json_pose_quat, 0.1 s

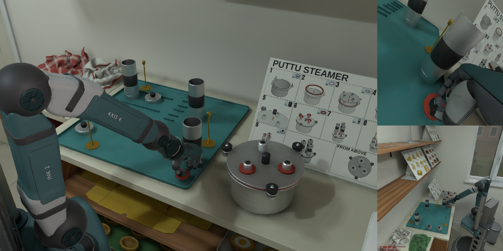R 434 122 18, 1 7 -100, 98 17 2, 0, tips 18 35 106, 19 54 108, 7 44 68. Base. Camera 60 -690 781, 35 75 -56, 90 -43 -2
{"arm": {"position": [0.434, 0.122, 0.018], "rotation": [0.020, -0.642, -0.765, -0.032], "gripper": 0.000, "thumb": [0.018, 0.035, 0.106], "index": [0.019, 0.054, 0.108], "middle": [0.007, 0.044, 0.068]}, "base": [0.000, 0.000, 0.000]}

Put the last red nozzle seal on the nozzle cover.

{"arm": {"thumb": [0.018, 0.040, 0.104], "index": [0.020, 0.049, 0.106], "middle": [0.007, 0.044, 0.065]}}
